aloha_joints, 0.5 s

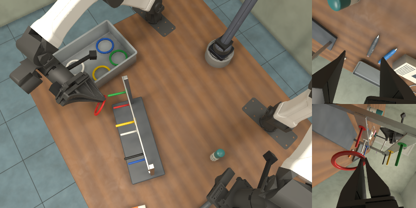R joints 7 42 62 76 20 -30, 451 -98 149, -11 94 -34, -53 23 81, 7. L joints -15 3 101 63 71 -11, 359 329 128, 29 -26 -92, 1 96 -27, 75. Camera 518 208 845, -24 -25 -94, -74 67 1
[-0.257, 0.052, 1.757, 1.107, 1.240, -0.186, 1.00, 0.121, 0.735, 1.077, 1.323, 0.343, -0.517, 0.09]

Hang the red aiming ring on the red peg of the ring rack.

[-0.257, 0.052, 1.757, 1.107, 1.240, -0.186, 1.00, 0.142, 0.750, 1.110, 1.355, 0.266, -0.585, 0.00]
